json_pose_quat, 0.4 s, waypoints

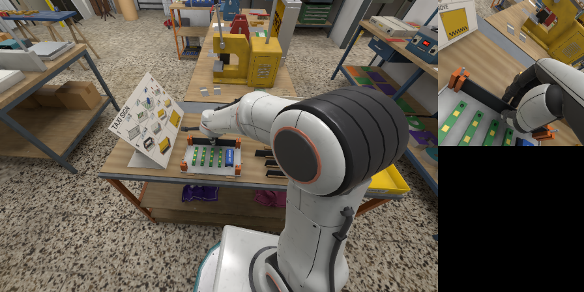R 566 311 65, 5 0 -100, 99 12 5, 13, tips 21 49 177, 34 84 178, 9 84 178, -14 58 93, -31 56 83. Base. Head 11 51. Camera 16 173 708, 62 12 -78, 20 -98 0
{"arm": {"position": [0.566, 0.311, 0.065], "rotation": [0.021, 0.662, 0.749, 0.016], "gripper": 0.013, "thumb": [0.021, 0.049, 0.177], "index": [0.034, 0.084, 0.178], "middle": [0.009, 0.084, 0.178], "ring": [-0.014, 0.058, 0.093], "little": [-0.031, 0.056, 0.083]}, "base": [0.000, 0.000, 0.000], "head": [0.200, 0.887]}

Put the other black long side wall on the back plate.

{"arm": {"position": [0.568, 0.301, 0.105], "ring": [-0.014, 0.057, 0.094], "little": [-0.030, 0.055, 0.084]}, "head": [0.189, 0.887]}
